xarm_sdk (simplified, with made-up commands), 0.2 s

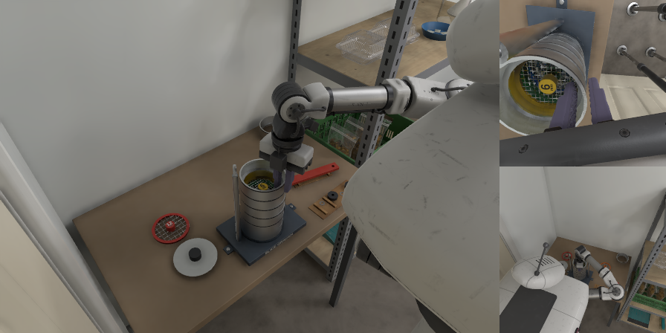R 534 -22 204, -2 5 -100, -95 -33 0, 17. Base. Camera 116 394 809, 58 -44 -68, -62 -79 -2
arm.set_servo_cartesian([533.6, -22.1, 204.2, 179.8, 2.9, -71.0])
arm.set_gripper_position(129)
base.move(0.0, 0.0, 0.0)

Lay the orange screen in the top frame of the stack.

arm.set_servo_cartesian([533.6, -22.0, 213.2, 179.7, 2.9, -71.0])
base.move(-0.1, 0.0, 0.0)
